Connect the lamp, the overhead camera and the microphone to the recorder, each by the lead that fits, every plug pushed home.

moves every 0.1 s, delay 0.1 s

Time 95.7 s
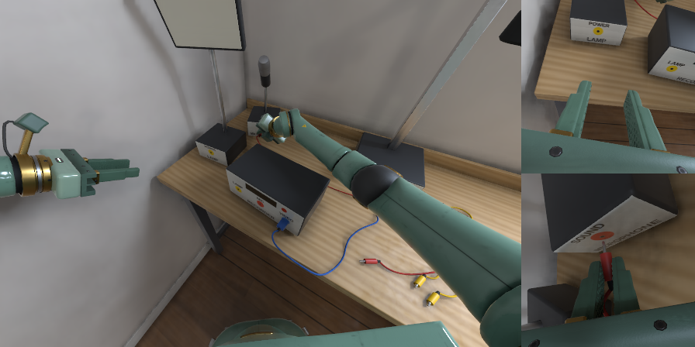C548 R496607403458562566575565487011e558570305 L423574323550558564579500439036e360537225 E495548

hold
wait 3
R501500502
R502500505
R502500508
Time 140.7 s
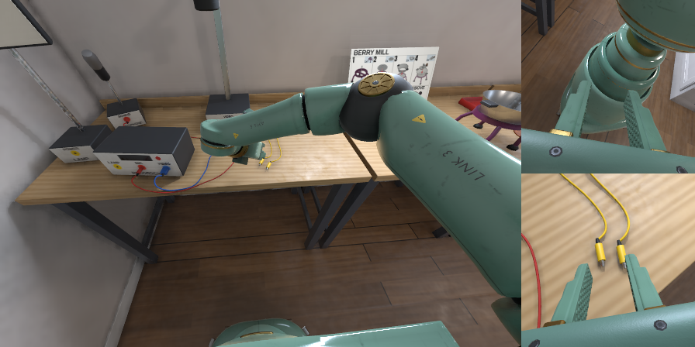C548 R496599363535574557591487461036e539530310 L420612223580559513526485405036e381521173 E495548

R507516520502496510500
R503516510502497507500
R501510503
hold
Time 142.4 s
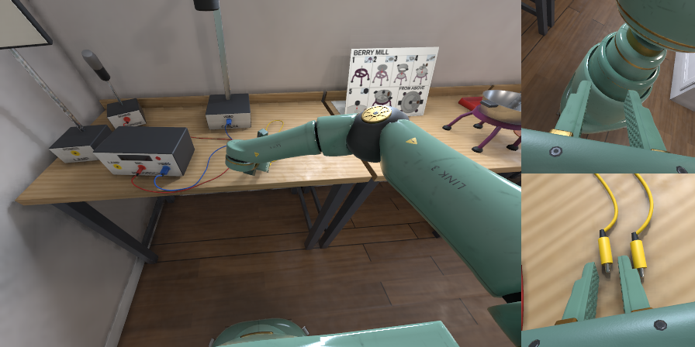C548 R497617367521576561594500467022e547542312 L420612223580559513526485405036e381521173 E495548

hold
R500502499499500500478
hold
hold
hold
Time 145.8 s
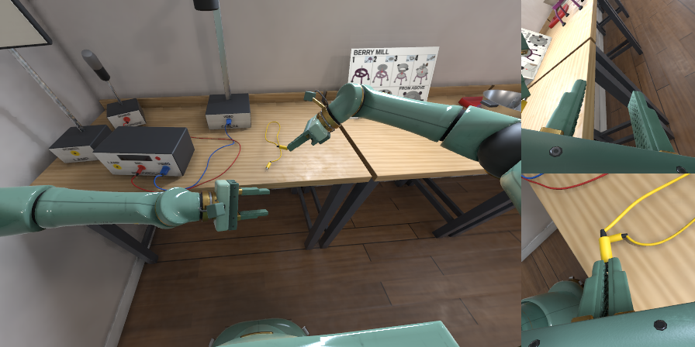C548 R521593362436577504530520593004e599542301 L505596315592528527494579439046e388555282 E495548

R506493491503482502500 L523489531515487501500e531496521
R505494492503482501500 L518490530515486502500e529497518
R504494493502482501500 L513492528514485503500
R503496494501482501500 L508493527513485504500
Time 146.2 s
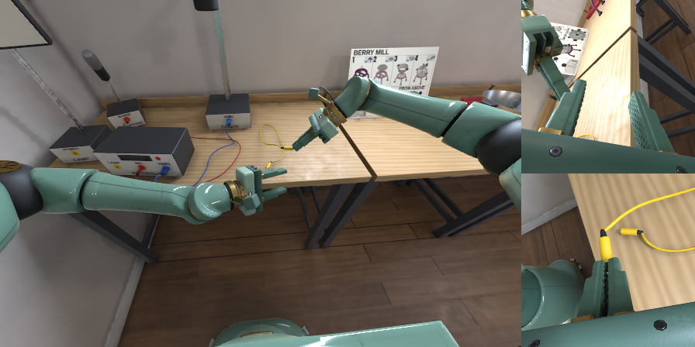C548 R524590359435575490503515599004e598541302 L516591329585519548503591459046e402553292 E495548

R503497495501483501500 L505494525512486504500
R502498495500487500500 L502495522511487505500
R501498496500490500500 L499496518510487505500
R500499498 L498497513508490504500
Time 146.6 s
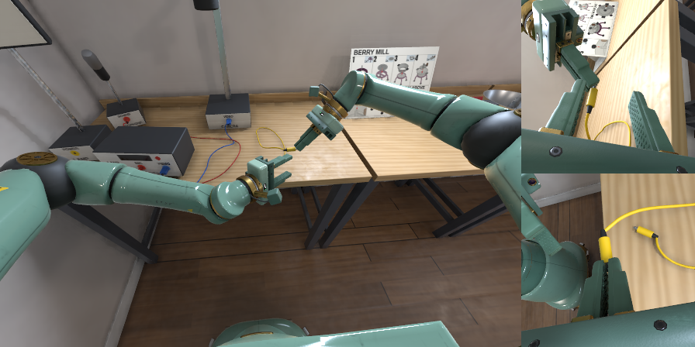C548 R526589356438574475479514597004e593540305 L520588339573513567504597476046e412553296 E495548

L498499509505493504500
R500499500500500500500 L499499505503496502500
hold
hold
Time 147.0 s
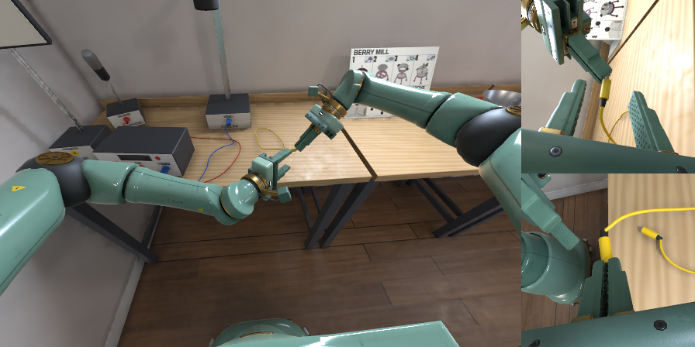C548 R526588356439574472474514596004e591540306 L519587344565510575501599485046e416554297 E495548

L499500499
R500500499
hold
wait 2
L504501511
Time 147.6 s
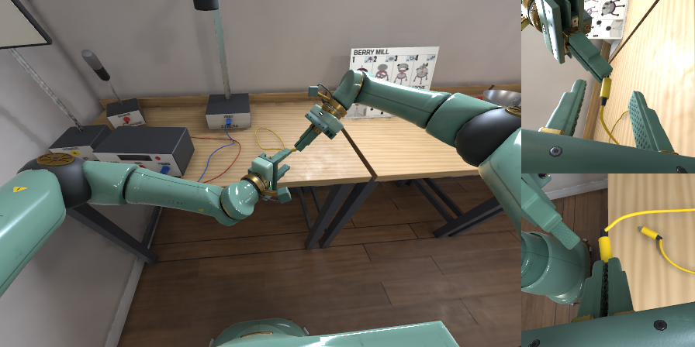C548 R526589356439574473474514596004e591540306 L519587344565510576501599485046e416555297 E495548

L508503523
L508503523
L506502518
L504500511
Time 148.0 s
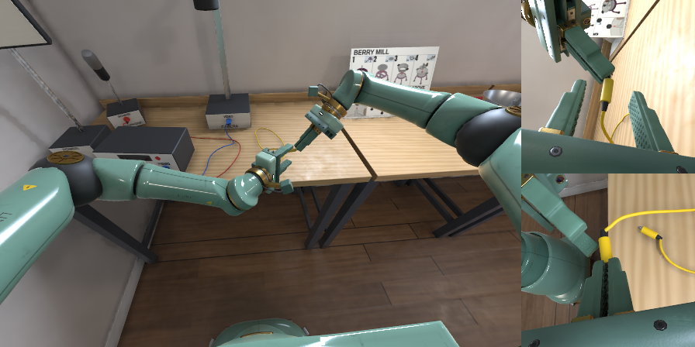C548 R526589356439574473474514596004e591540305 L522588351565510576502599485046e420554298 E495548

L502500505
L501500502
hold
hold
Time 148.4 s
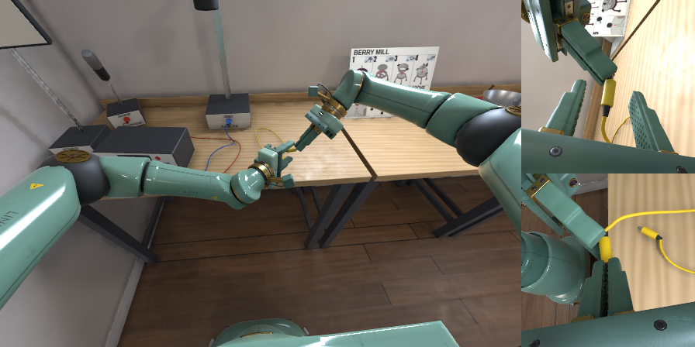C548 R526589356439574473474514596004e591540306 L523589355565510576501599485046e422554299 E495548

L499499499500500500460
L499499500500499500460
L500499500500500500466
L501499499500500500500
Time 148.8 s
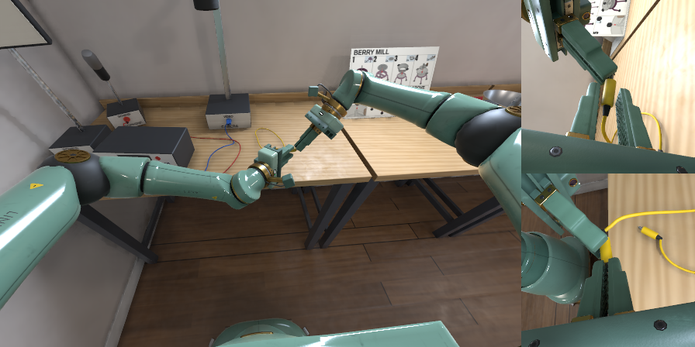C548 R526588356439574473474514596004e591540306 L523589355564510576501599485012e422554299 E495548

hold
hold
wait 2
R499499499500500500526
hold
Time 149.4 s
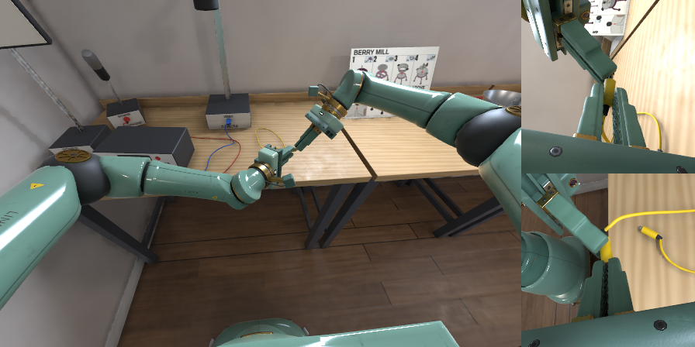C548 R526588356439574472474514596003e591540306 L523589355564511576501599485011e422554299 E495548

hold
R500500500
R501499500
R506492502
R512485505
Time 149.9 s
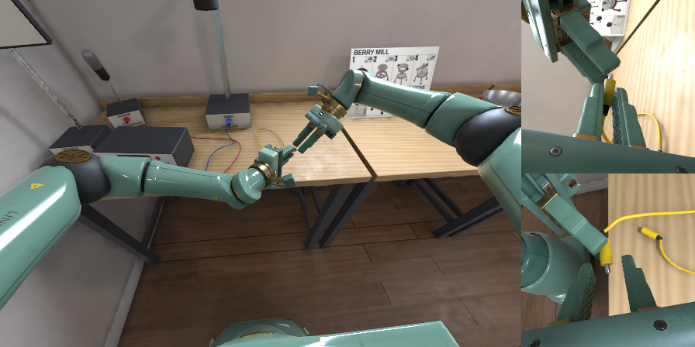C548 R526588356439574472474514596030e591540306 L523589355564510576501599485011e422554299 E495548

R518479507
R519477507 L498500499
R512484505 L489501497499497498500
R504494501 L478503493497493495500
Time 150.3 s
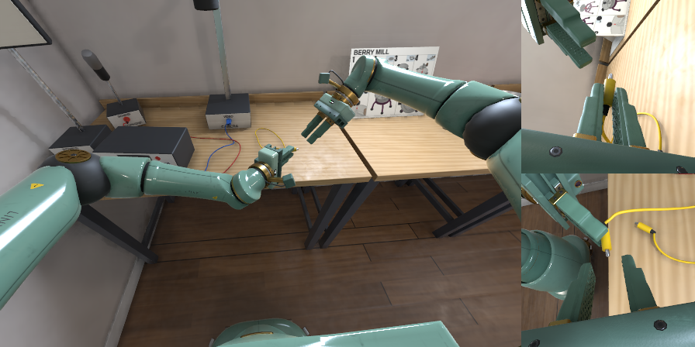C548 R533580359439574472474514596030e591535306 L523589355564510576501599485011e422554299 E495548

L464505487496490492500
L452505483496488490500
L447505482496488490500
L447505482496488490500
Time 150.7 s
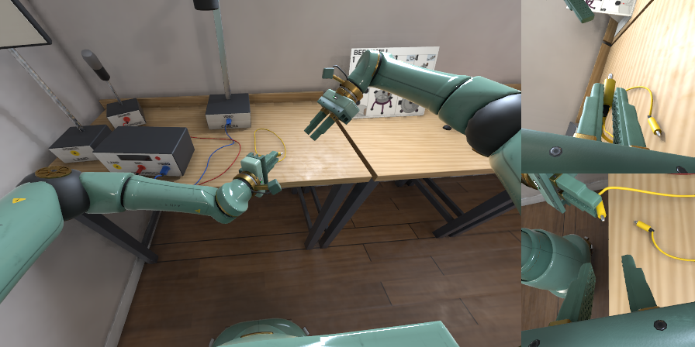C548 R534579360439574472474514596030e591534306 L508591350554509584514597480011e410561293 E495548

L448504482495487489500
L447503481495487489500
L446503482495487490500e467507469
L446503483495487489500e468502469
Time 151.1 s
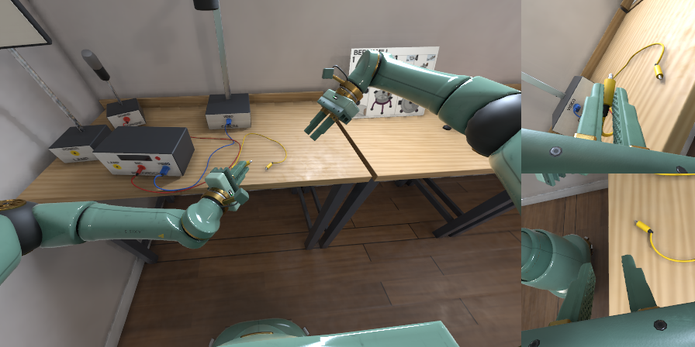C548 R534579360439574472474515596030e591534306 L484593342539509592533592477011e393568281 E495548

L446503483495487489500
L445502484495488489500
L444502485494488489500
L445503486493487489500
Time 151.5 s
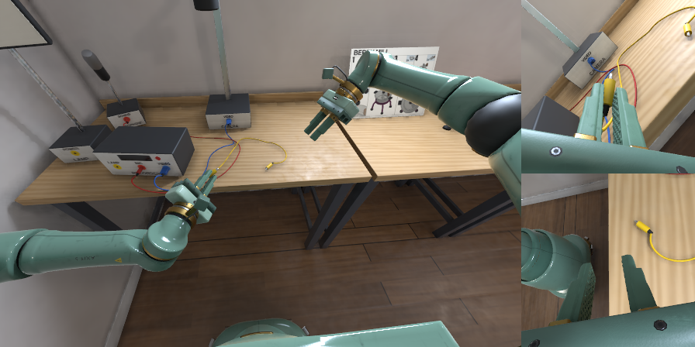C548 R534579360439574472474515596030e591535306 L460594335523512596551583477011e379567266 E495548

L445503489493487488500
L444503491493487488500
L443504492492487489500
L443504495492488489500
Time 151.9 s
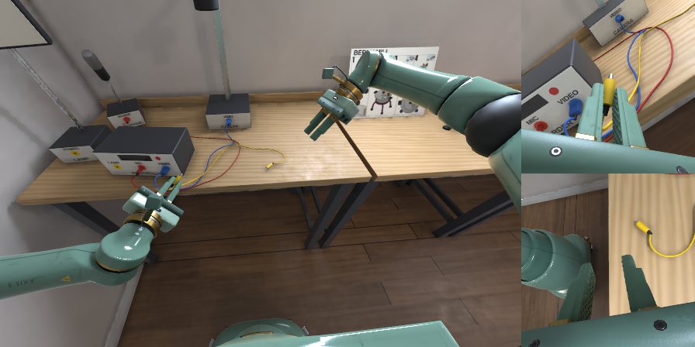C548 R534579360439574472474515596030e591535306 L436596330508521598569570480011e368561250 E495548

L444505498492488489500
L444506501491488489500
L445507505491489490500
L445508508491489491500
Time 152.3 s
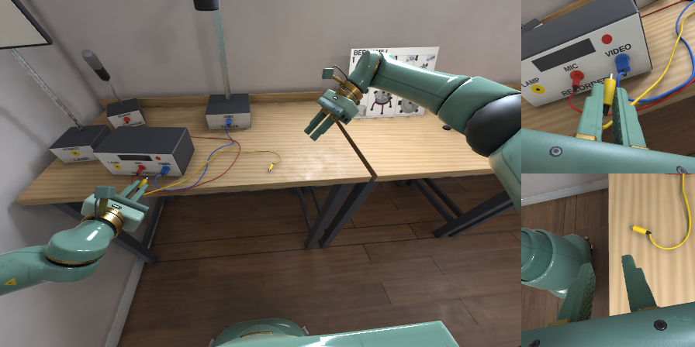C548 R534579360439574472474514596030e591535306 L411598329495533594583554486011e362550236 E495548

L447509512491489491500
L449510516491490491500
L456511519493491493500
L464511520494493494500
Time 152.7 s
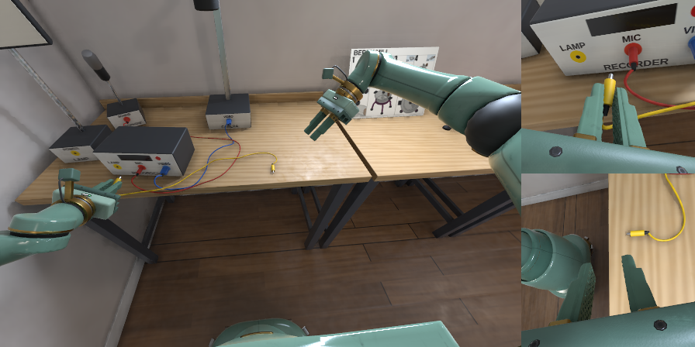C548 R534579360439574472474514596030e591535306 L388602335486547587591541493011e360545231 E495548

L476510519496495496500e502501515
L486509515497497498500
L494504509
hold
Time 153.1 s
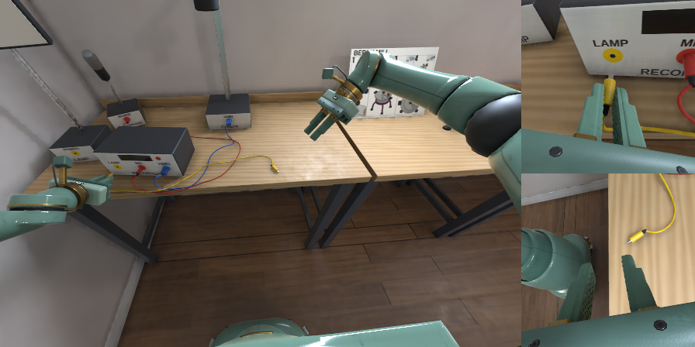C548 R534579360439574472474514596030e591535306 L376607343482554583594534498011e361546237 E495548

hold
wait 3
L501500499
hold
hold
